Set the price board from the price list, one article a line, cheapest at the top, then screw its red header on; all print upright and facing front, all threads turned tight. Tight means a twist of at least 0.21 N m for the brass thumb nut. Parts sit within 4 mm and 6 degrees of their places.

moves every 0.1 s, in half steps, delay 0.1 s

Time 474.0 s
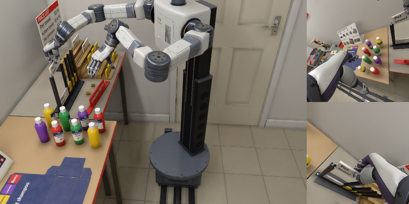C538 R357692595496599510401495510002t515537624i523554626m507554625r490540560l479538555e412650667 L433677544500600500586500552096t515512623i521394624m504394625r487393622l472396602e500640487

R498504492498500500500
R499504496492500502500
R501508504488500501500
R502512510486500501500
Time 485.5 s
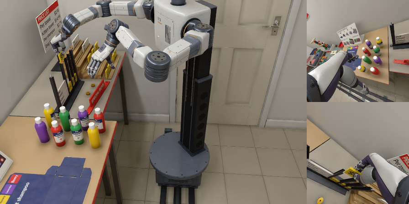C538 R359693622499599511401498510002t515536624i524554626m505554625r491540561l480538554e420651690 L433677544500600500586500552096t515512623i521394624m504394625r487393622l472396602e500640487

R500504492
R500502498492500500500
R500504506484500502500
R501510512480500503500
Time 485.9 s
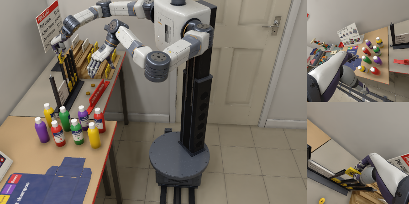C538 R359694621499600508401498510002t515536624i524554626m505554625r491540561l480538554e420652690 L433677544500600500586500552096t515512623i521394624m504394625r487393622l472396602e500640487

R501512512482500502500
R502526508488498501500
R501542504
R500570502
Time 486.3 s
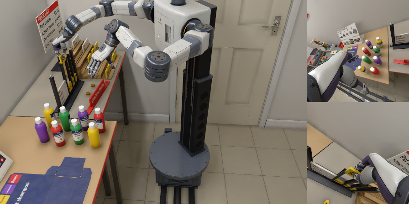C538 R359698623497600498400498509002t515536624i524554626m505554625r491540561l480538554e424652695 L433677544500600500586500552096t515512623i521394624m504394625r487393622l472396602e500640487

R498582500
R500562500e499512494
R500526502
hold
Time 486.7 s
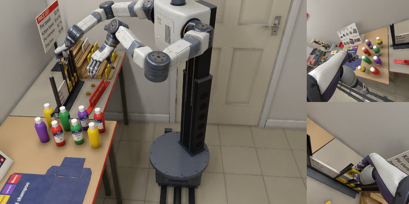C538 R359711623498600498400498509002t515536624i524554626m505554625r491540561l480538554e425656695 L433677544500600500586500552096t515512623i521394624m504394625r487393622l472396602e500640487

R502498500
hold
hold
Rt502517494i498492497m500492496l500499500
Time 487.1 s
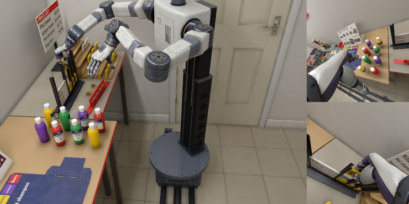C538 R359711623497600498400498509002t515536624i524554626m505554625r491540561l480538554e425656696 L433677544500600500586500552096t515512623i521394624m504394625r487393622l472396602e500640487

R500500500t500506498i499497499m500497499l500499500
Rt500499500i500501500m500501500l500501500
Rt500497500i500503500m500503500l500501500
Rt500495500i500506500m500505500
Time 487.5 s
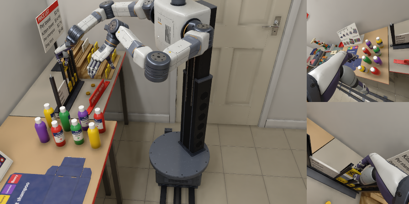C538 R359711623497600498400498509006t515534625i524555627m505555626r491540561l479538554e425656696 L433677544500600500586500552096t515512623i521394624m504394625r487393622l472396602e500640487

Rt500484499i501519498m500517499r500500502l500500502
Rt500488500i500515499m500515500r500500503l500500503
Rt500493500m501510500r500500504
Rr500500502l500501503
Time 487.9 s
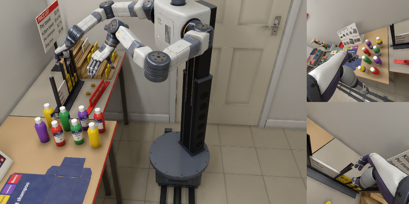C538 R359711623497600498400498509034t515522624i524571625m505571625r491540563l479538556e425656696 L433677544500600500586500552096t515512623i521394624m504394625r487393622l472396602e500640487

Rr499500502
R500494500l500500502
R500470500r500500501
R503444503
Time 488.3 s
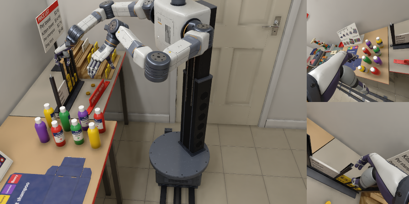C538 R359710623497600498400498509035t515521624i523572625m506572625r490540566l479539559e425655696 L433677544500600500586500552096t515512623i521394624m504394625r487393622l472396602e500640487

R516436521
R533444541
R553466565
R566488582501500498500
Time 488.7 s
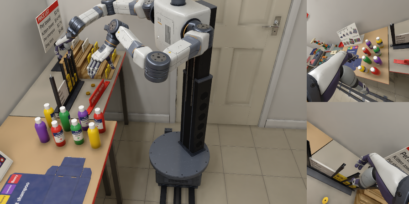C538 R363699628497600498400497509035t515521624i523572625m506572625r490540566l479539559e427652700 L433677543500600500586500552096t515512623i521394624m504394625r487393622l472396602e500640487

R572504589
R571512587
R565534579
R562556575501500498500
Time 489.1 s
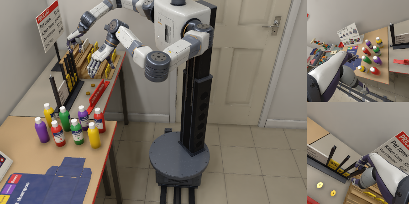C538 R377700645498600498400498509035t515521624i523572625m506572625r490540566l479539559e440645715 L433677544500600500586500552096t515512623i521394624m504394625r487393622l472396602e500640487

R559568572
R559570572
R557570572
R557568572
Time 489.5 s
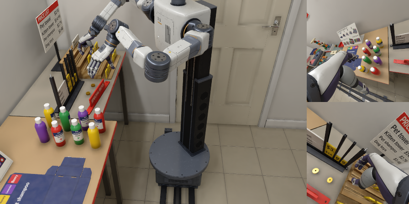C538 R389713659499600499400499509035t515521624i523572625m506572625r490540566l479539559e454637725 L433677544500600500586500552096t515512623i521394624m504394625r487393622l472396602e500640487

R559570572501500498500e544474518
R559568570
R559570572
R557570572
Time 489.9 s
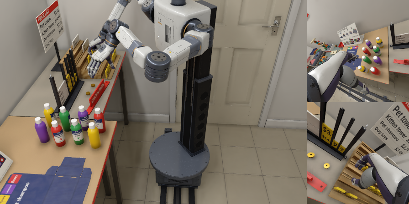C538 R400727673499600499400499509035t515521624i523572625m506572625r490540566l479539559e462631728 L433677544500600500586500552096t515512623i521394624m504394625r487393622l472396602e500640487

R557570572
R553568565502502500500
R541568549
R521558528
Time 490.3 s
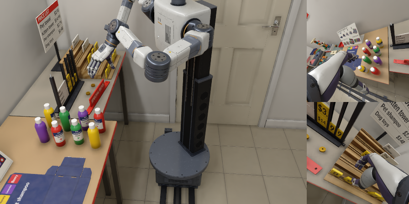C538 R411740687500600500401500510035t515521624i523572625m506572625r490540566l479539559e466629730 L433677544500600500586500552096t515512623i521394624m504394625r487393622l472396602e500640487

R509538510
hold
R500502500
hold
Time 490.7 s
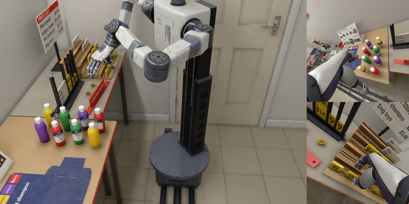C538 R413747689500600500401500510035t515521624i523572625m506572625r490540566l479539559e464632729 L433677544500600500586500552096t515512623i521394624m504394625r487393622l472396602e500640487

hold
R498510500500498498500t500505500i500495500m500495500
R499522502
R499532502t500505500i500495500m500495500
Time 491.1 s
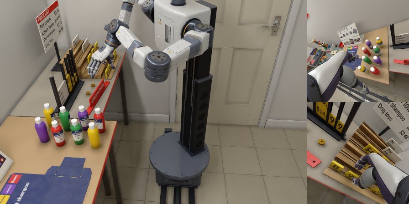C538 R413748690500600500400500509030t515524624i523569626m506569625r490540566l479539559e463632729 L433677544500600500586500552096t515512623i521394624m504394625r487393622l472396602e500640487

R500532500t500505500i500495500m500495500
R500528500t500504500i500495500m500495500
R500520500t500505500i500494500m500495500
Rt500504500i500494500m500495500
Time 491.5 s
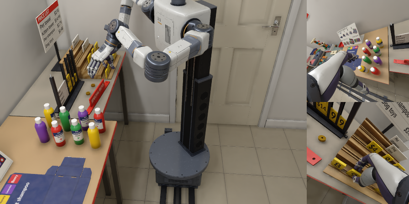C538 R413754690500600500400500509018t515530624i523563626m506563625r490540566l479539559e459636727 L433677544500600500586500552096t515512623i521394624m504394625r487393622l472396602e500640487

Rt500505500i500494500m500495500
Rt500505500i500494500m500495500
Rt500505500i500494500m500495500
Rt500505500i500494500m500494500
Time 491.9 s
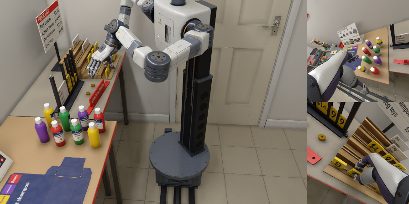C538 R413755690500600500400500509006t515535625i524556626m506557626r490540566l479539559e458637727 L433677544500600500586500552096t515512623i521394624m504394625r487393622l472396602e500640487

Rt500504499i500497499m500498499
Rt501513495i498494497m500495497r500500498l500501498
Rt502522491i497490495m499492495r500500497l501500497
Rt503524490i497488495m499490494l501501497
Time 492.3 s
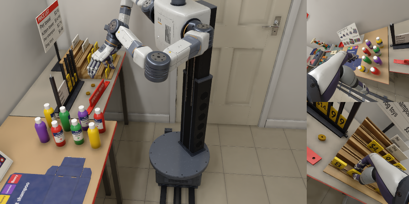C538 R413755690500600500400500509004t515536624i524554626m507555625r490540565l478539558e458637727 L433677544500600500586500552096t515512623i521394624m504394625r487393622l472396602e500640487

Ri497487495m499489495r500500497l501501497
Rm499489495r500500497
Rl501498498
hold
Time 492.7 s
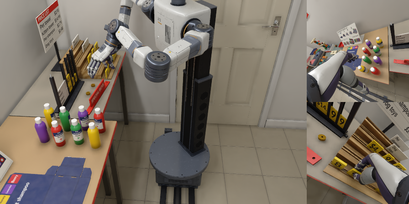C538 R413755690500600500400500509002t515537624i523554626m506555625r490540561l479540555e458637727 L433677544500600500586500552096t515512623i521394624m504394625r487393622l472396602e500640487

hold
Rl501500500
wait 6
R500470500
R498438499
R489412488502500500500
